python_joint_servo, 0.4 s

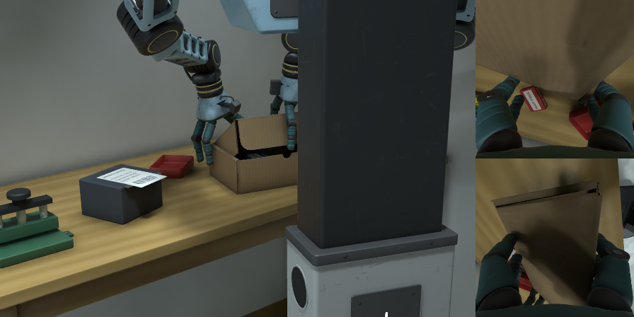R joints 43 30 -67 92 46 -80 -123, 473 -103 901, 14 6 -99, -99 3 -13, 108, tips 19 -63 131, 19 61 132, -19 66 130, -19 -63 131. L joints 53 3 -68 41 61 -64 -35, 557 24 858, 6 -22 -97, -37 90 -23, 101, tips 18 58 131, 19 -59 131, -19 -58 131, -19 58 131. Torso joints 842. Base. Camera -896 424 1274, 92 -27 -28, -29 -96 -2
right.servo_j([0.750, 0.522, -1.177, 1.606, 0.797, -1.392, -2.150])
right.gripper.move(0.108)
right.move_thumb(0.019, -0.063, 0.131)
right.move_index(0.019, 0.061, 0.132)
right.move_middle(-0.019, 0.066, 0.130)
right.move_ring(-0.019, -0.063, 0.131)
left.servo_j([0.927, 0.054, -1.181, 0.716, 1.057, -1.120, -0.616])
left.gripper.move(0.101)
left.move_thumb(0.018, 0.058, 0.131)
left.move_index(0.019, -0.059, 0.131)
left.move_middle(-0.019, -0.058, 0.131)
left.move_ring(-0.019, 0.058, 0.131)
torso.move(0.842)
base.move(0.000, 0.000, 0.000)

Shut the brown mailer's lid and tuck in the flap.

right.servo_j([0.775, 0.477, -1.183, 1.527, 0.857, -1.464, -2.186])
right.gripper.move(0.099)
right.move_thumb(0.019, -0.062, 0.131)
right.move_index(0.019, 0.062, 0.131)
right.move_middle(-0.019, 0.059, 0.132)
right.move_ring(-0.019, -0.062, 0.132)
left.servo_j([0.927, 0.054, -1.181, 0.718, 1.059, -1.121, -0.623])
left.gripper.move(0.085)
left.move_thumb(0.019, 0.055, 0.132)
left.move_index(0.019, -0.054, 0.132)
left.move_ring(-0.019, 0.058, 0.132)
